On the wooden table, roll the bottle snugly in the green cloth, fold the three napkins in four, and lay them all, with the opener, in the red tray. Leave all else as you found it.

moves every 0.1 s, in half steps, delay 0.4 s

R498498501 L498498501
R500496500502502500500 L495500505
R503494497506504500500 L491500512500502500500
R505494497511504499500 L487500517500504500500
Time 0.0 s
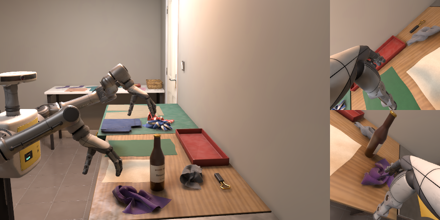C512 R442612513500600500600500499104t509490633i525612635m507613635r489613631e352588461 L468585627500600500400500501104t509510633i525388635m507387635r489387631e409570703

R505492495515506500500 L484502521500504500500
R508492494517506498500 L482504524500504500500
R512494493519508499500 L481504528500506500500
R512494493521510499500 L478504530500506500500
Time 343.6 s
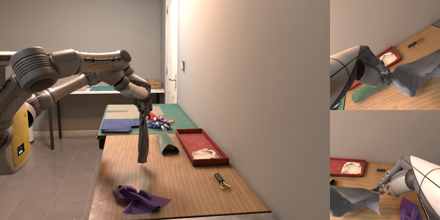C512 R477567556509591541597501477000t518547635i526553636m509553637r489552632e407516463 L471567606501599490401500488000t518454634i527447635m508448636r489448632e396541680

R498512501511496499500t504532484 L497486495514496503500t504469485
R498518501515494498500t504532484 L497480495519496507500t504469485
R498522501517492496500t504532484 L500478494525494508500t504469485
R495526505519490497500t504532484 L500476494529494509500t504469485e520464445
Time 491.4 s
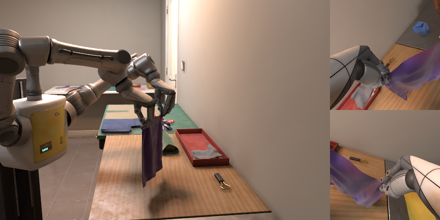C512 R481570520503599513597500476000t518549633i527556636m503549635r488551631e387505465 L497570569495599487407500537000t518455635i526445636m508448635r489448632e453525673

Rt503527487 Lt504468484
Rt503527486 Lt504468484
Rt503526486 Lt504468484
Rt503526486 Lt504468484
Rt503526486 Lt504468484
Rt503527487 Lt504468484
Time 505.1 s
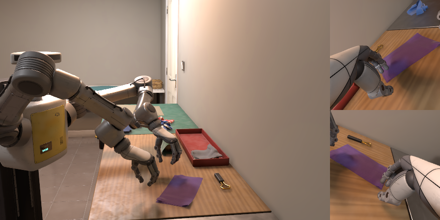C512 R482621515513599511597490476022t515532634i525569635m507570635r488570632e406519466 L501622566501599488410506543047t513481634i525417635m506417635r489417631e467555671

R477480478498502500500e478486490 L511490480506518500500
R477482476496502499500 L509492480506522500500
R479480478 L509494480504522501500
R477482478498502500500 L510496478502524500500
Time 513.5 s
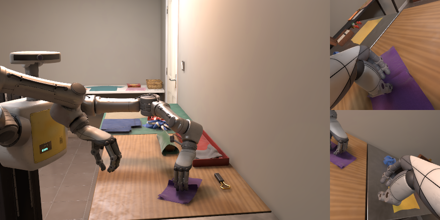C512 R453596485516599495594483470022t515532634i525569635m507570635r488570632e359517443 L515638535500600499530501595019t515473634i525436635m506439635r489441632e479573631

Lt501492499i499507498m500505499
L497508503t501491498i499506498m500502499
R500500502 L498508501t502480493i497510496m500505497
Lt504470488i496515493m499508495
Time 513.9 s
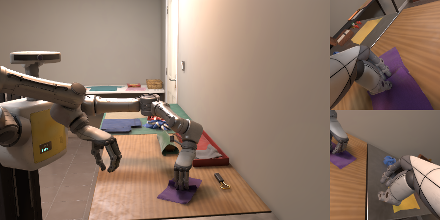C512 R453596485516599495594483470022t515532634i525569635m507570635r488570632e359517443 L515638535500600499530501595008t516467635i526442637m506445636r489448632e479573631

Lt504467486i495517492m499509495
Lt504468486
Lt504468486
Lt504469486
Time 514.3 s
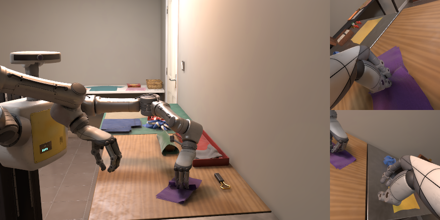C512 R453596485516599495594483470022t515532634i525569635m507570635r488570632e360517443 L515638535500600499530501595000t516463635i525448635m506448635r489449632e479573631

Lt504468486m500509496
Lt504468486i494517492
Lt504468486
L498506501t504467486m498510495
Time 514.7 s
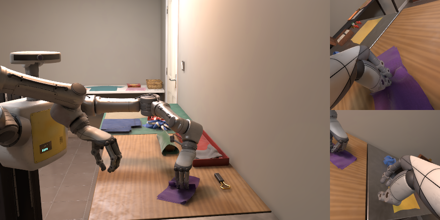C512 R453596485516599495594483470022t515532634i525569635m507570635r488570632e360517443 L515638535500600499530501595000t517461634i526448635m506448635r489449632e479573631

Lt504467486
Lt504466486
Lt504466485
Lt504466485
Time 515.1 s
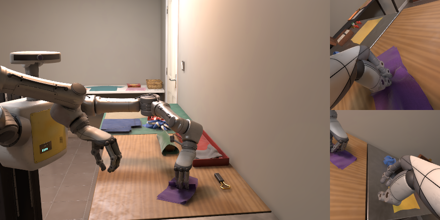C512 R453596485516599495594483470022t515532634i525569635m507570635r488570632e360517443 L515638535500600499530501595000t517462634i525449635m508449635r489449632e479573631

Lt504466485
Lt504466485
Lt504466485
Lt504466485
Lt504466485
Lt504466485
Lt504466485
Lt504466485
Lt504466485
Lt504466485
Lt504466485
Lt504466485
L498498501t504466485
Lt504466485
L496496501t504466485
L495488503t504466485
L497482503t504466485
L498480501t504466485
L498482501t504466485
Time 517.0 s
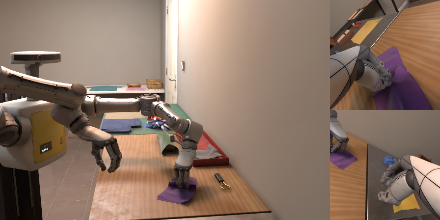C512 R453596485516599495594483470022t515532634i525569635m507570635r488570632e360517443 L515637535500600499531501595000t517461635i525449635m508448635r489449632e479573631

L500482502t504466485
L500484502498500501500t504466485
L498486501t504466485
L497490503t504466485
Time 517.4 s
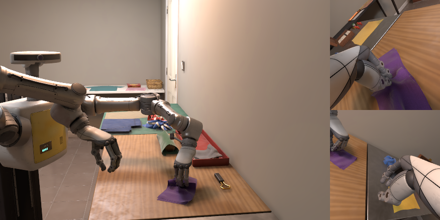C512 R453596485516599495594483470022t515532634i525569635m507570635r488570632e359517443 L515634535500600499531501595000t517461635i525449635m508448636r489449632e479572631

Lt504466485
Lt504466485
Lt504466485
Lt504466485
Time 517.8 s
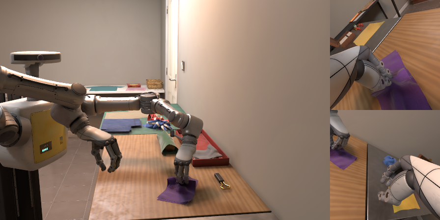C512 R453596485516599495594483470022t515532634i525569635m507570635r488570632e359517443 L515631535499600498530503595000t517461635i525449635m508448636r489449632e479571632

L500496502t504466485
L500492502t504466485
L498486501t504466485
L498480501500500498500t504466485
L498478501t504466485
L498478501t504466485
L500478502t504466485
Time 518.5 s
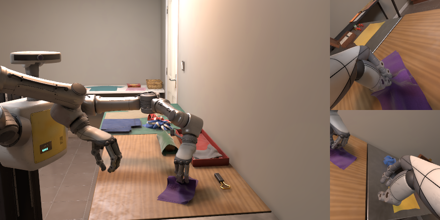C512 R453596485516599495594483470022t515532634i525569635m507570635r488570632e359517443 L515631535499600498531502595000t517461635i525449635m508448636r489449632e479570632

L500478502t504466485e500486490
L498478501t504466485
L498478501t504466485
L500480502t504466485
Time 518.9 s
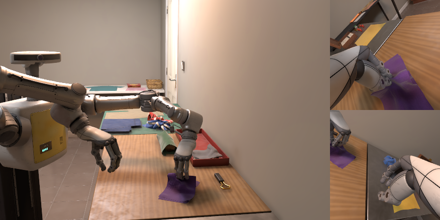C512 R453596485516599495594483470022t515532634i525569635m507570635r488570632e359517443 L515626535500600498531502595000t517461635i525449635m508448636r489449632e479568632

L500484502t504466485
L498490501t504466485
Lt504466485
Lt504466485
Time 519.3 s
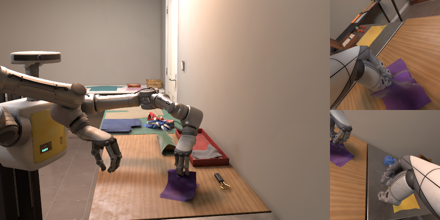C512 R453596485516599495594483470022t515532634i525569635m507570635r488570632e359517443 L515622535500600498531502595000t517461635i525449635m508448636r489449632e478565632

Lt504466485
L500498502t504466485
L500494502t504466485
L498488501t504466485
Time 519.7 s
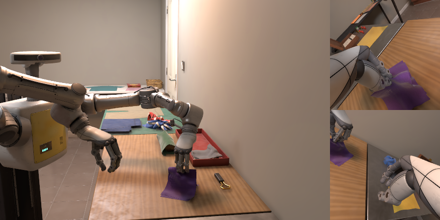C512 R453596485516599495594483470022t515532634i525569635m507570635r488570632e359517443 L515620535500600498531502595000t517461635i525449635m508448636r489449632e478564632

L498484501t504466485
L497482503t504466485
L499480504t504466485
L500476502502500500500t504466485
L500474502t504466485
L500472502t504466485
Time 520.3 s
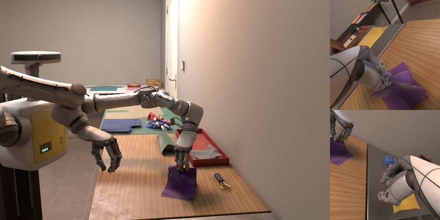C512 R453596485516599495594483470022t515532634i525569635m507570635r488570632e359517443 L515618535500600498531502595000t517461635i525449635m508448636r489449632e478563632

L499470504500500498500t504466485
L499470504t504466485
L501468504502500500500t504466485e497482487
L501468502t504466485
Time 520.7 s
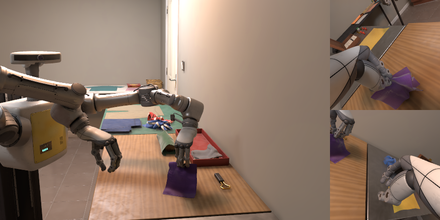C512 R453596485516599495594483470022t515532634i525569635m507570635r488570632e359517443 L515613535499600499531501595000t517461635i525449635m508448636r489449632e478561631

L503468505502498499500t504466485
L505472512505496497500t504466485
L509470521507496498500t504466485
L513470530507494498500t504466485
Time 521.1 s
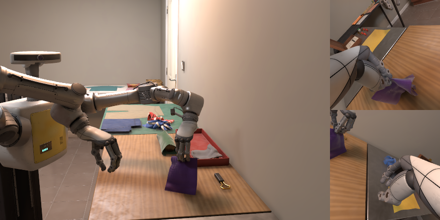C512 R453596485516599495594483470022t515532634i525569635m507570635r488570632e359517443 L516607536500600500531500595000t517461635i525449635m508448636r489449632e477557631

L516470537509492498500t504466485
L516472541509492498500t504466485
L518476544509492498500t504466485e495480505
L519480546511490499500t504466485
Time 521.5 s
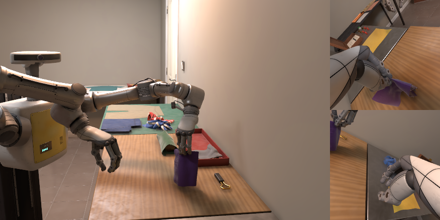C512 R453596485516599495594483470022t515532634i525569635m507570635r488570632e359517443 L517601538501600503529497596000t517461635i525449635m508448636r489449632e477553630

L519482546511490497500t504466485
L522486551511490497500t504466485
L527488556511490499500t504466485
L530490563511490499500t504466485e498492508
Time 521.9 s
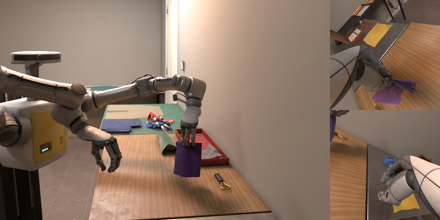C512 R453596485516599495594483470022t515532634i525569635m507570635r488570632e359517443 L522595546502600510522490597000t517461635i525449635m508448636r489449632e475549633

L531490567511490499500t504466485e496490509
L533488572511488499500t504466485e498494510
L533490574511488499500t504466485e498498510
L534492579513488499500t504466485e496498507
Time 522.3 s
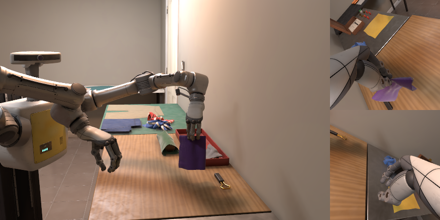C512 R453596485516599495594483470022t515532634i525569635m507570635r488570632e359517443 L528592557503598518514482597000t517461635i525449635m508448636r489449632e474546636

L532494578513488499500t504466485e499500504
L529494575510488500500t504467485e499502504
L523496574510490500500t504467485e499504506
L517498570511492499500t504467485e500502510
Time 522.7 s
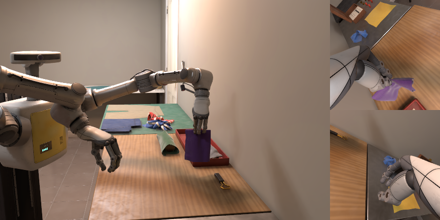C512 R453596485516599495594483470022t515532634i525569635m507570635r488570632e359516443 L535590573502597525506474596000t517461635i525449635m508448636r489449632e473544640

L515498565509492498500t504467485e500502510
L511498563506494500500t504467485e500504508
L511498563506494500500t504467485e502504507
L509498562508494500500t504467485
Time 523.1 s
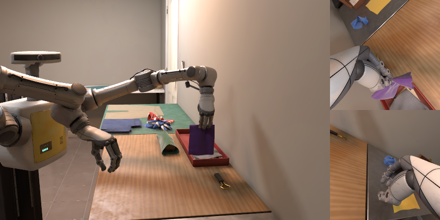C512 R453596485516599495594483470022t515532634i525569635m507570635r488570632e359517443 L542589590499594533498467594000t517461635i525449635m509448636r489449632e473544644

L508500558508494500500t504467485
L507500553506496501500t504467485
L504500549504496501500t504467485
L501500544504496499500t504467485
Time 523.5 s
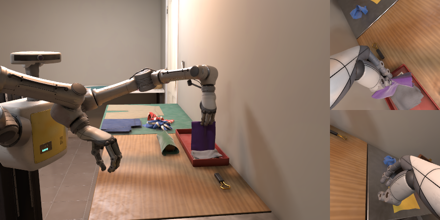C512 R453596485516599495594483470022t515532634i525569635m507570635r488570632e359517443 L546589604497592538493462592000t517461635i525449635m509448636r489449632e472544648

L500500539504498499500t504467485
L499500537504498501500t504467485
L498500532504498501500t504467485
L499502529t504467485
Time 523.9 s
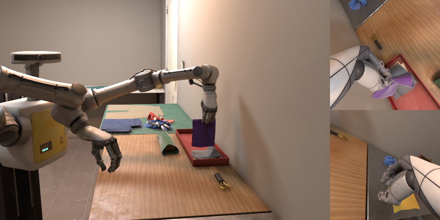C512 R453596485516599495594483470022t515532634i525569635m507570635r488570632e359517443 L548590616495591542489458590000t517461635i525449635m509448636r489449632e472545651

L498500524502498500500t504467485e501500496
L497500520502498500500t504467485e501498494
L497498514t504467485
Lt504467485
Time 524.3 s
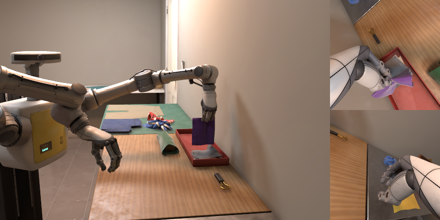C512 R453596485516599495594483470022t515532634i525569635m507570635r488570632e359517443 L549590625494590544488455589000t517461635i525449635m509448636r489449632e471545654

Lt504467485
Lt504467485
Lt504467485
Lt504467485
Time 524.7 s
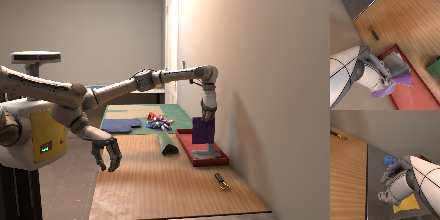C512 R453596485516599495594483470022t515532634i525569635m507570635r488570632e359517443 L549590629494589545487454588000t517461635i525449635m509448636r489449632e470545655

Lt504467485
L496498499t504467485
Lt504467485
Lt504467485
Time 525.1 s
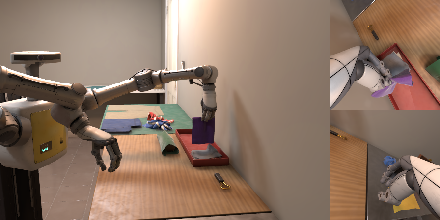C512 R453596485516599495594483470022t515532634i525569635m507570635r488570632e359517443 L549590629494589545487454588000t517461635i525449635m509448636r489449632e470545655

Lt504467485
Lt504467485
Lt504467485
Lt504467485
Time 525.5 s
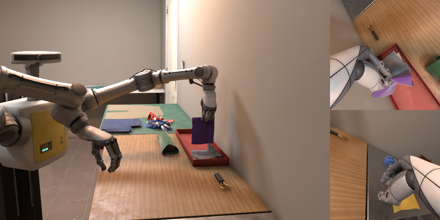C512 R453596485516599495594483470022t515532634i525569635m507570635r488570632e359517443 L549591629494589545487454588000t517461635i525449635m509448636r489449632e470545655

Lt504467485
Lt504467485
Lt504467485
Lt504467485
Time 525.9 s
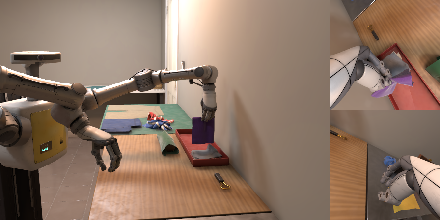C512 R453596485516599495594483470022t515532634i525569635m507570635r488570632e359517443 L549590629494589545487454588000t517461635i525449635m509448636r489449632e470545655

L496498501t504467485
L496500507t504467485
L495504513t504467485
L496508516t504467485
L497510514t504467485
L498514508t504467485
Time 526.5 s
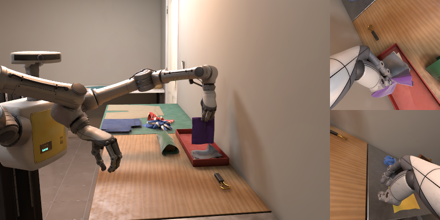C512 R453596485516599495594483470022t515532634i525569635m507570635r488570632e359517443 L549590629494589545487454588000t517461635i525449635m509448636r489449632e470545656

L500518502t504467485
L498520500t504467485
L499520496t504467485
L498518491t504467485
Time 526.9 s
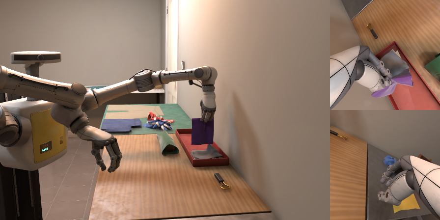C512 R453596485516599495594483470022t515532634i525569635m507570635r488570632e359517443 L549592632494589545487454588000t517461635i525449635m509448636r489449632e470546658

L499516487t504467485
L500514484t504467485
L500516482t504467485
L499516481t504467485
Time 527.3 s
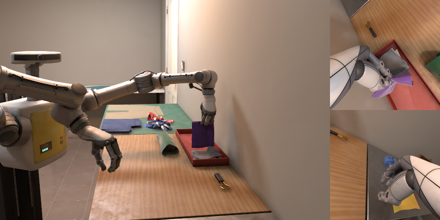C512 R453596485516599495594483470022t515532634i525569635m507570635r488570632e359517443 L549597632494589545487454588000t517461635i525449635m509448636r489449632e470548659

L498514483t504467485
L500514485t504467485
L500514485t504467485
L500512485t504467485
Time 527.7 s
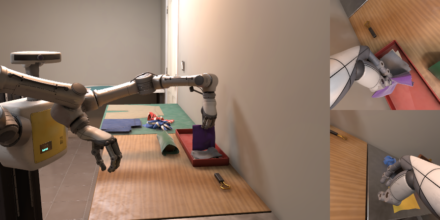C512 R453596485516599495594483470022t515532634i525569635m507570635r488570632e359517443 L550601628494589545487454588000t517461635i525449635m509448636r489449632e471550657

L499510487t504467485
L498506491t504467485
L498504493t504467485
Lt504467485
